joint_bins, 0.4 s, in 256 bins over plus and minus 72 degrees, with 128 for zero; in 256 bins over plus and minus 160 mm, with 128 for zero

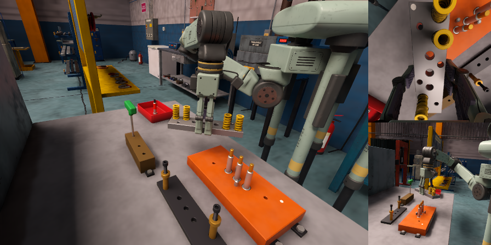R joints 20 113 -67 119 -59 98 -68, 478 270 130, 0 0 -100, 11 99 0, 56. Torso joints 601. Base. Camera 497 738 364, 8 -89 -45, -99 -10 3

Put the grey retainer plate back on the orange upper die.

111 128 126 124 127 128 170 98 128 128 128 128
